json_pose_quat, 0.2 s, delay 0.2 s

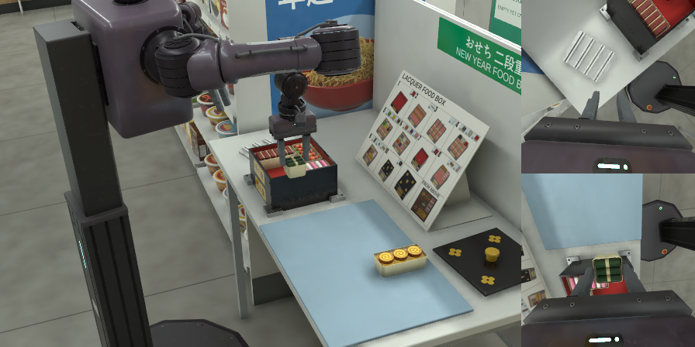R 380 -114 172, 0 -1 -100, -98 21 0, 52. L 374 290 178, 19 -27 -95, -82 -57 0, 31. Base. Camera -360 -1399 980, 39 78 -50, 88 -48 -6
{"right": {"position": [0.380, -0.114, 0.172], "rotation": [0.002, 0.627, -0.779, 0.003], "gripper": 0.052}, "left": {"position": [0.374, 0.290, 0.178], "rotation": [0.077, 0.874, -0.457, 0.147], "gripper": 0.031}, "base": [0.000, 0.000, 0.000]}

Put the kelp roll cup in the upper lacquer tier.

{"right": {"position": [0.413, -0.049, 0.172], "rotation": [-0.002, 0.632, -0.775, 0.002], "gripper": 0.051}, "left": {"position": [0.374, 0.290, 0.177], "rotation": [0.077, 0.874, -0.457, 0.146]}}
